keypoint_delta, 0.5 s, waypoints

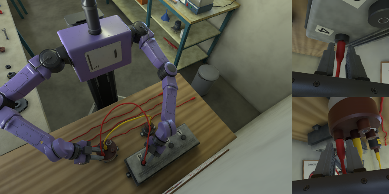R -166 845 183, 70 71 8, -12 0 99, 24. L 57 870 162, -45 69 -56, 78 0 -63, 24. Base. Camera 988, 6 85 53, 100 -7 0

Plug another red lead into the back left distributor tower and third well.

R380457505472523495469526495 L599445610517524521519526523 B500500500
